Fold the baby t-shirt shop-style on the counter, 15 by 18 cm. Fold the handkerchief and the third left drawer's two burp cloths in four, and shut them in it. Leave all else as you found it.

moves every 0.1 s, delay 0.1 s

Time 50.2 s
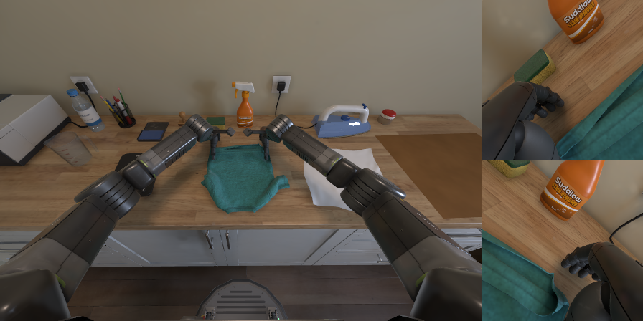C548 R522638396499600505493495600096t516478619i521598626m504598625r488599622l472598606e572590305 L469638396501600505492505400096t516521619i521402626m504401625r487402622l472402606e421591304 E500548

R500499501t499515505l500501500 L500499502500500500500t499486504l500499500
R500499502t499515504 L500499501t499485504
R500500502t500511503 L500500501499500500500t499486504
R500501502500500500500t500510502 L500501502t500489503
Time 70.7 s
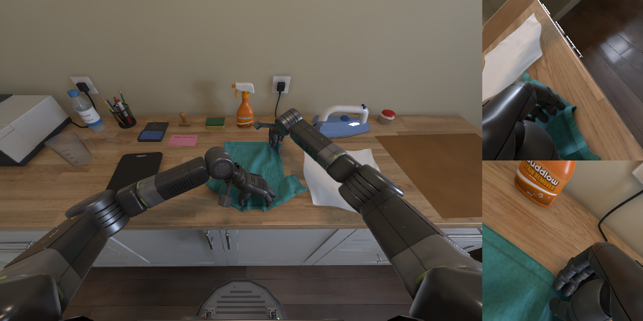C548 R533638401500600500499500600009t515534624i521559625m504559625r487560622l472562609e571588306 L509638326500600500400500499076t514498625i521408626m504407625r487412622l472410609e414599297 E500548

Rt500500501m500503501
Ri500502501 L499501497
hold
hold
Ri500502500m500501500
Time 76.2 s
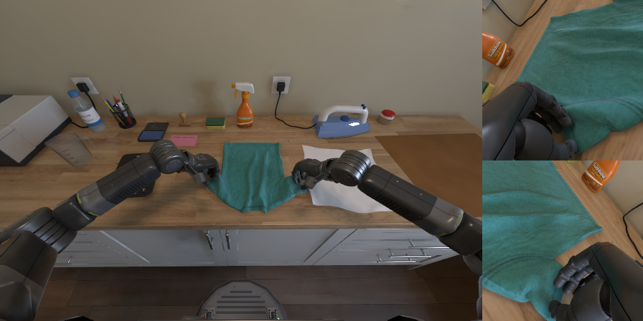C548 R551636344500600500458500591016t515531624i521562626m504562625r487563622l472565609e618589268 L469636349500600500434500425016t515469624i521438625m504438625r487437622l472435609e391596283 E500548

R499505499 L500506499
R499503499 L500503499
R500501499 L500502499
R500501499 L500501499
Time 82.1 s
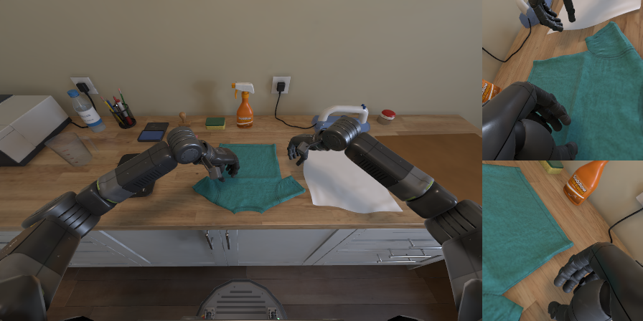C548 R547624367500600499460501591019t515530625i521564625m504564626r487565622l473567609e606588285 L491623344500600500419500441022t515472624i521435625m504435626r487434622l472432610e404595295 E500548

R490497530501504500500 L551499498500510500500
R489498530501504500500 L551500498500509499500
R487499529500504500500 L551501499501508499500
R485501529500504500500 L550502498501508500500
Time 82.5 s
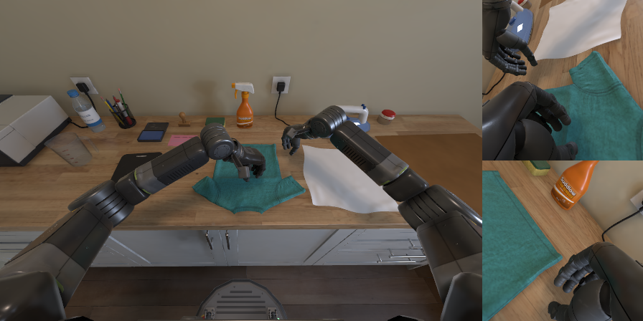C548 R543623379500600499465501594019t515530625i521564625m504564626r487565622l473567609e596588294 L512624343500600500412500453022t515472624i521435625m504435626r487434622l472432610e421595302 E500548

R484502529501504500500 L551502498500508500500
R484503528501504500500 L551503499500509499500
R484506527501504500500 L551505499500509499500
R483508525501505500500 L549507499501509500500e544490507
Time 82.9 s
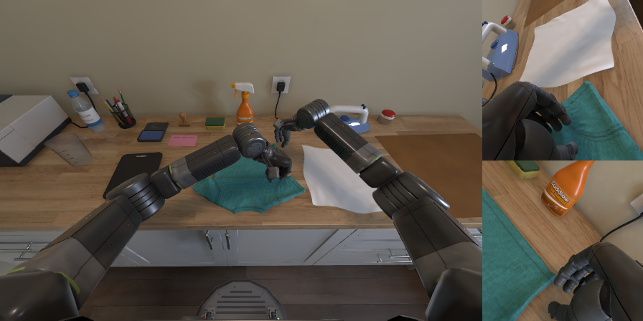C548 R537625391499600499470501595019t515530625i521564625m504564626r487565622l473567609e585587302 L532626343500600499407500464022t515472624i521435625m504435626r487434622l472432610e440594306 E500548

R486514518501504499500 L543512498501509500500e537486507
R491518510501503499500 L534516499501507499500e528484506
R496518504 L522518500500505499500e518487504
R497514500 L512517500e511491503
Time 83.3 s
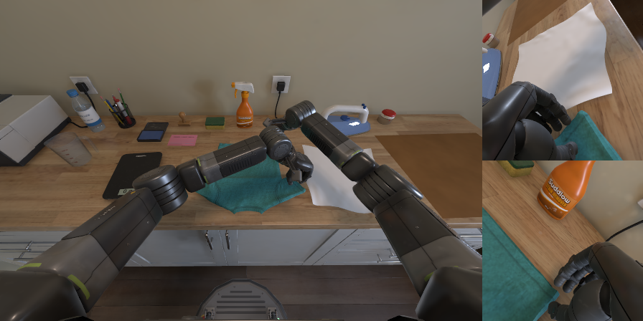C548 R533632397500600500474500597019t515530625i521564625m504564626r487565622l473567609e577587304 L547632343500600500404500474022t515472624i521435625m504435626r487434622l472432610e452588308 E500548

R498507499500500500500 L504510500e504496501
R499501499 L500503499
hold
hold
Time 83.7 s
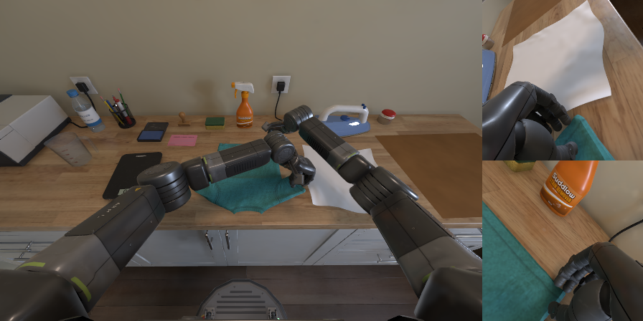C548 R533634397500600500474500597019t515530625i521564625m504564626r487565622l473567609e576588304 L548635343500600500403500474022t515472624i521435625m504435626r487434622l472432610e453587308 E500548

hold
R499501498 L499501499
R499505498 L498505499
R499509497 L498508499
R499510497 L498509499
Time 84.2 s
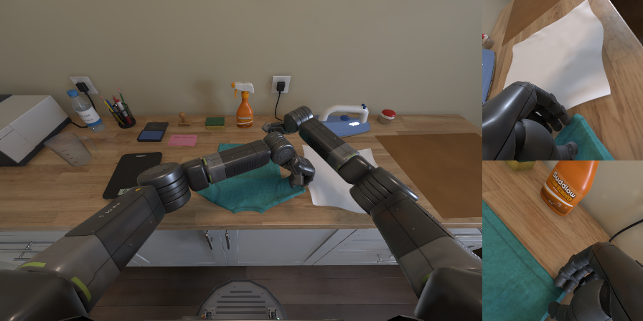C548 R533636397500600500474500597019t515530625i521564625m504564626r487565622l473567609e576589304 L548636343500600500403500474022t515472624i521435625m504435626r487434622l472432610e453588308 E500548

R499509497 L498507499
R500506498 L498505499
R500505498m500501500 L498504499
L498503499
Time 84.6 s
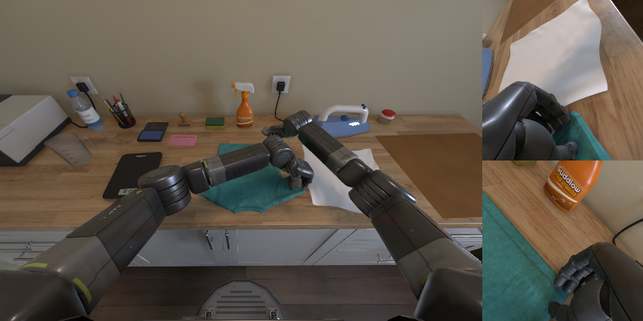C548 R533638397500600500474500597019t515530625i521564625m504564625r487565622l473567609e576590304 L548638344500600500403500474022t515472624i521435625m504435625r487434622l472432610e453589308 E500548

R500504498t501499500 Li500500501
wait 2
Li500499500
R500503498
Lm500499500
Ri500501500
Rt501498499m500501500 Li500498500
hold
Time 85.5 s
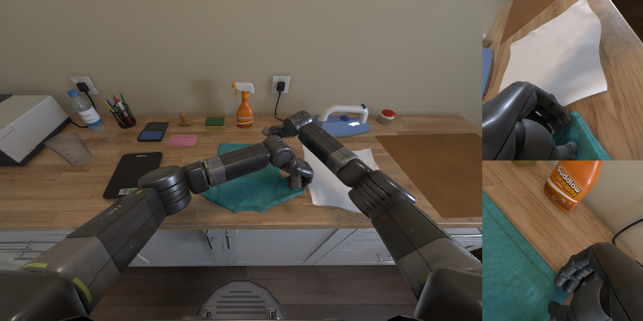C548 R533638397500600500474500596020t515530624i521564625m504564625r487565622l473567609e576590304 L548638344500600500403500474022t515472624i521435625m504435625r487434622l472432610e453589308 E500548

Rt501502500i500498500m500498500r500497500l500497500 Lt501498500i500502500m500502500r500504500l500503500
Ri500496501m500496501r500495500l500495500 L498502499t500495500i500504500m500504500r500506500l500506500
R500503498t500503501r500495500l500495500 Lr500506500
Rt500504500i500495500m500496500r500495500l500495500 Lt500496500i500504500m500504500r500506499l500506500
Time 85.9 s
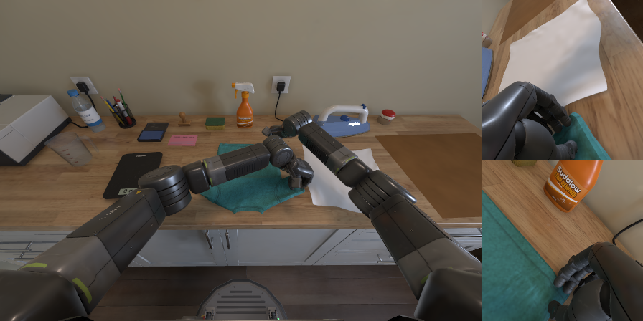C548 R533638397500600501474499596016t516531624i521562626m504561625r487561622l473563609e576590304 L548638344500600500403500474017t515469624i521437625m504437625r487438622l472436610e453589308 E500548

R500504498t499504500i500493499m500495500r500495500l500495500 Lt500496500i500504500m500504500r500506499l500506500
Rt500505500i500493499m500495500r500495500l500494500 Lt500496500i500504500m500504500r500506500l500506500
Ri500494500m500495500r500495500l500494500 Lt500495500i500504500m500504500r500505500l500506500
Rt500505500i500495500m500495500r500494500l500494500 Lt500495500i500504500m500504500r500505500l500506500
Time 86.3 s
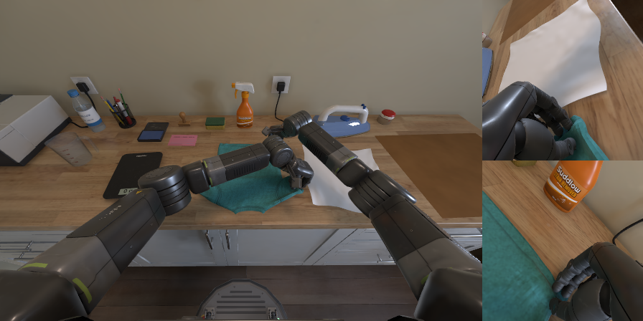C548 R533638397500600500474500597004t515535624i521554625m504555625r487555622l472556610e576590304 L548638344500600500403500474008t515465625i521442625m504443625r487446622l472444610e453589308 E500548

R500503498t500505500i500495500m500495500r500494500l500494500 Lt500494500i500504500m500504500r500505500l501506500
Rt500505500i500494499m500495500r500494500l500495500 Lt500494499i500505500m500504500r500505500
Rt500506499m500495500 Lt500494500i500505500m500504500r500504500l501503499
Rt500508500 Lt500494500i500505500m500504501
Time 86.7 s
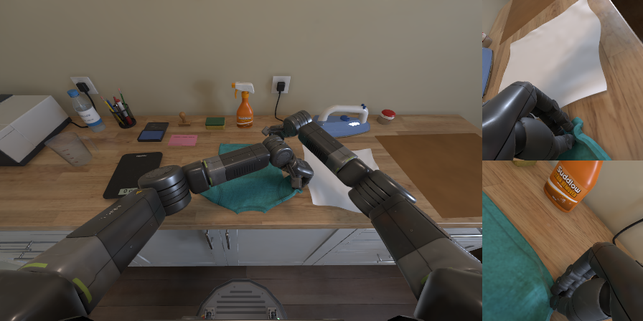C548 R533638397500600500474500596000t515538625i521550626m504550626r487548622l472549610e576590304 L548638344500600500403500474000t514461625i521447626m504447625r487452622l473451609e453589308 E500548

Rt502522492i499489495m500495497 Li500506499m500505500
Rt505540478i497479489m501490493 Lt501498499i500506498m500505500
Rt508551463i496472483m502485490 Lt503476491i498513495m501506497
Rt509545467m502487493 Lt506458478i497523489m501510493
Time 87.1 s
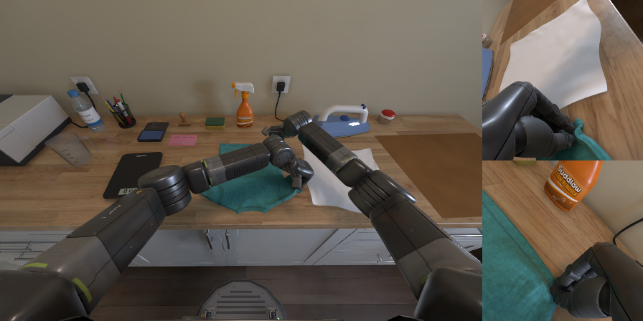C548 R533638397500600500474500596000t513548622i522549625m503547624r487547622l472549610e576590304 L548638344500600500403500474000t514461626i521448626m504451626r487453622l473451609e453589308 E500548

Rt509541469 Lt509446464i496530483m501514491
Rt509540470 Li497531483
hold
R500503498 L499502499
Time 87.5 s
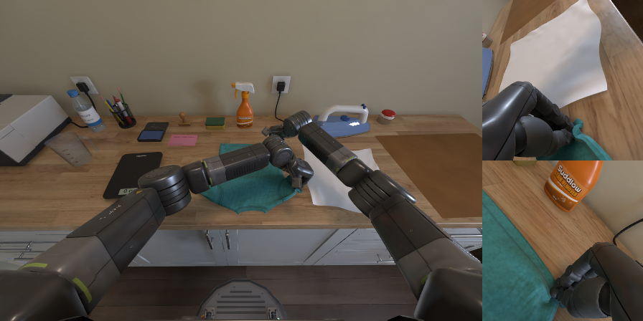C548 R533638397500600500474500597000t513549622i522547625m504547624r487547622l472549610e576590304 L548638344500600500403500474000t514456625i522448626m505450625r487453622l473451609e453589308 E500548

Lt509451466
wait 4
R500504498
L498503499
hold
hold
R500502498499501499500 L497497499501501499500
R499499498500502498500 L496491499501502498500e491494504
R498496498500502496500 L494484500501504496500e486489507
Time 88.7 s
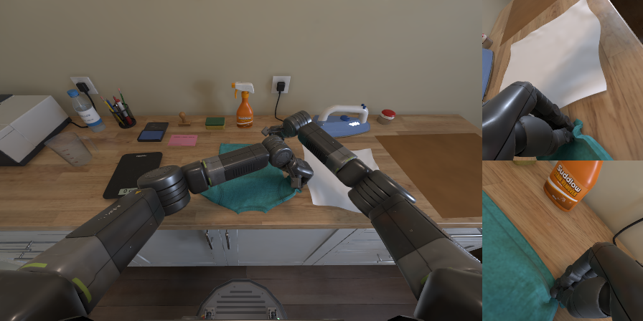C548 R533638397501600500475500597000t513549622i522547625m504547624r487547622l472549610e576590304 L548637343502600501403502475000t514455624i522447626m505449626r487453622l473451609e451588308 E500548

R497493498501502495500 L492478500501505494500e483489507
R495490499501502495500 L489477498502505493500
R495489498501503496500 L486478498502504494500
R494490498501502496500 L483481498501504494500t509459470m501518489
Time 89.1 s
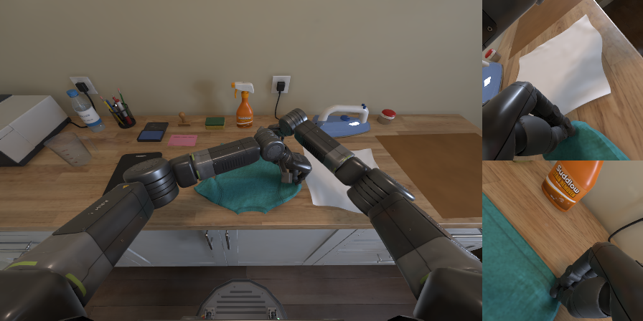C548 R532636396507600501478501598000t513549622i522547625m503547624r487547622l472549610e575589304 L544629343510599503402510482000t513449622i522452625m504447627r487453622l473451609e443585310 E500548

R493491499501502496500 L482483499501504494500
R493493500501502496500 L484487499500504495500
R494494499501502496500t502494502i499503501m501504501r500504500l500503500 L486490499500503496500t510459470
Rl500504500 L492494499
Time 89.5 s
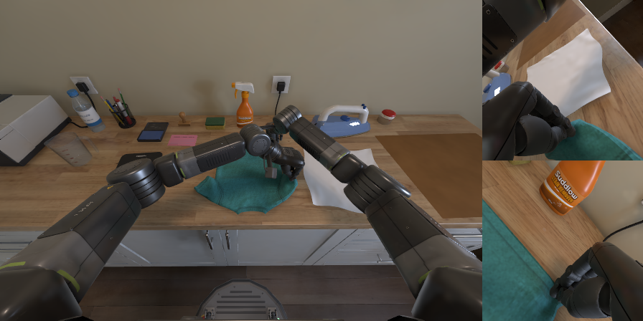C548 R530633396512599502481500598000t513548622i522549625m504547624r487548622l472549610e573588306 L539623343517598503402517487000t512448622i522452625m503447627r487453622l473451609e436586310 E500548

Rt502497501i499500500m500503501
Rt503517493i498487495m500497498
Rt503520490i499486494m500496498 L500499499
Rt502511495i499491496m500499499
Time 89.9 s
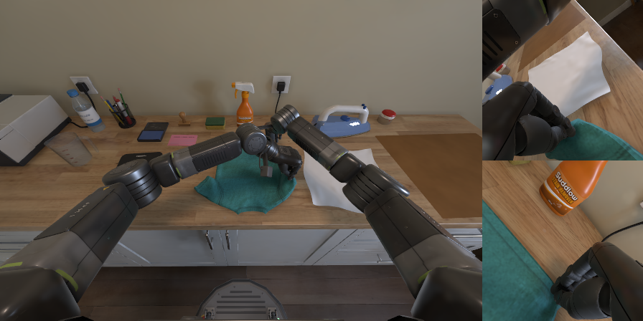C548 R530633396513599502481500598000t514548623i522551626m504548624r487551622l472553610e572588306 L538623343518598502402518487000t512448622i522452625m503447627r487453622l473451609e435586310 E500548

Rt502504497i500495498m500501500
Rt501502499i499497499
R498499498t500497500i500498500m499502501
hold
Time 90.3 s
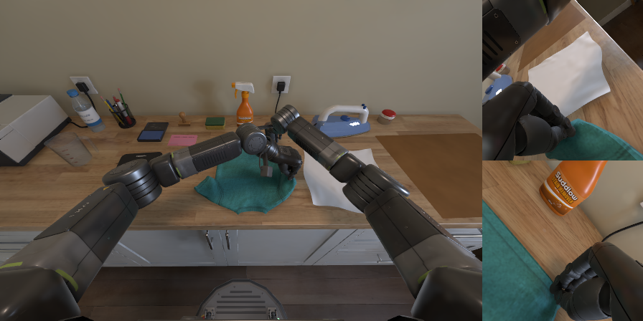C548 R530633396513599502481500598000t514547622i523552626m503549624r487551622l472553610e573588306 L538623343518598502402518487000t512448622i522453625m503447627r487453622l473451609e435586309 E500548

Ri499498499
R499499499
hold
hold
R500498499500500501500t501499500i502505502m500502501r500502500l500502500
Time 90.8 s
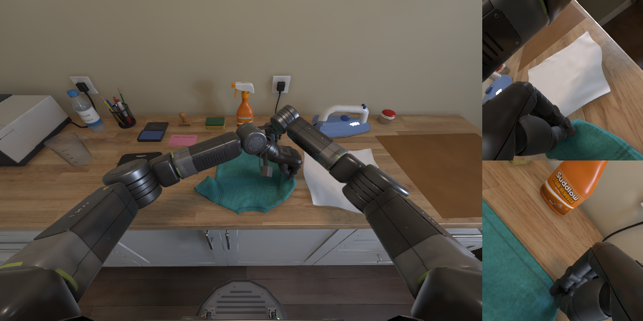C548 R530633396513599502481500598000t512543623i522549625m503551625r487551622l472553610e572588306 L538623343518598502402518487000t512448622i522453625m503447627r487453622l473451609e435586309 E500548

Rt501490501i502512503m500509502r500510500l499509500
R501497499499501502500t500480501i502521502m499516501r500514500l500517500
R500497499499501503500t500479501i501521501m500516500r500517500l500518500
R501496499499501504500t500486500i499515499m501513499r500513500
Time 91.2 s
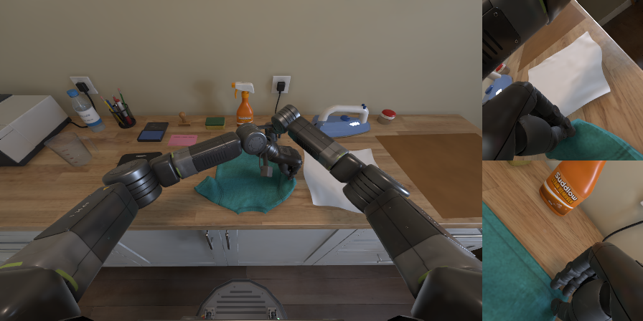C548 R530633396510599501482501598024t513526624i524566628m502565627r487565622l472568610e573588306 L538623343518598502402518487000t512448622i521453625m503447627r487453622l473451609e435586309 E500548

R501497498500501504500t501494500i498507498
R502497498500501505500t501499500
R502498498499501505500i499500499
R502498498499501504500i499499500
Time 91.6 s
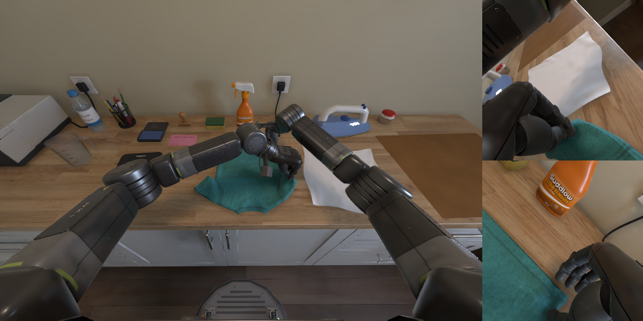C548 R530632396504600500483501599037t514521624i522573626m503572626r487572622l472573610e575589305 L538623343518598502402518487000t512448622i521453625m503447627r487453622l473451609e435586310 E500548

R503499498499501504500
R504501497500502503500t501501501m501499500
R504503497
R503504497500501500500
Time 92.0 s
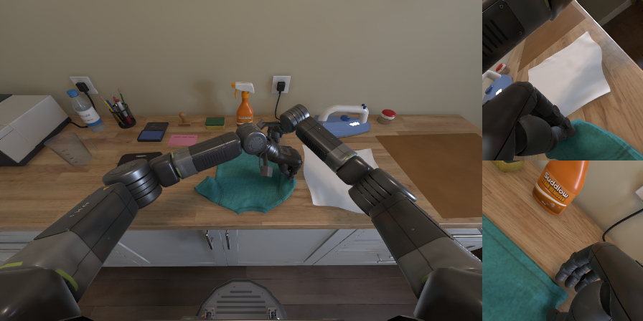C548 R532633395500600500485500599035t514522624i521572626m504572626r487572622l472573610e576590304 L538623343518598502402518487000t512448622i521453625m503447627r487453622l473451609e435586309 E500548

R503503497500501500500m500500499
hold
hold
hold
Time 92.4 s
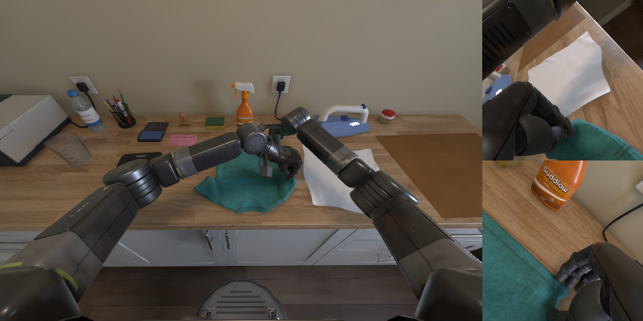C548 R533634395500600499486501599035t514522625i521572626m504571625r487572622l472573610e577590303 L538623343518598502402518487000t512448622i521453625m503447627r487453622l473451609e435586309 E500548

hold
R499499499
R499503499
R499507499
R500510498
R499510498
R499508498
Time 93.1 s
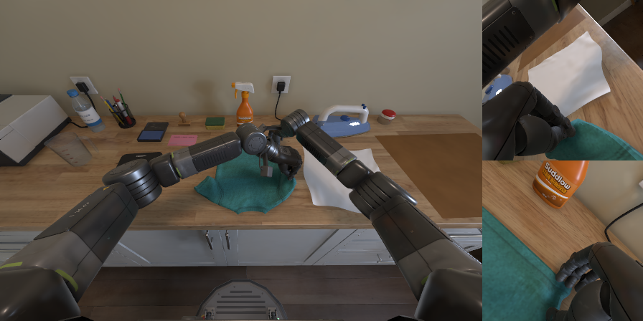C548 R533637395500600499486501599035t514522625i521572626m504571625r487572622l472573610e577592302 L538623343518598502402518487000t512448622i521453625m503447627r487453622l473451609e435586309 E500548

R499504498
R499505498
R499504498t501500500m500500501
Ri500500499
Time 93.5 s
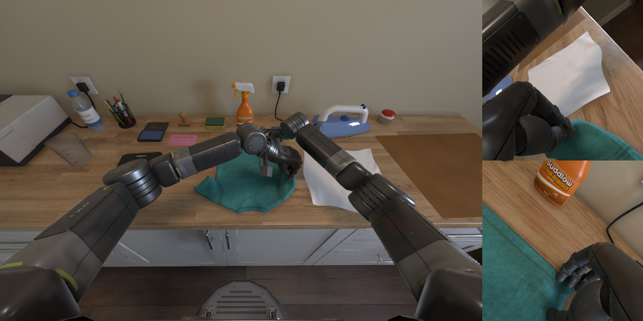C548 R533638395499600500486500599035t514522625i521571626m504571625r487572622l472573610e576592303 L538623344518598503402518487000t512448622i521453625m503447627r487453622l473451609e435586310 E500548

hold
R499503498 L499499499
hold
Rt501501499
hold
Ri500499501
hold
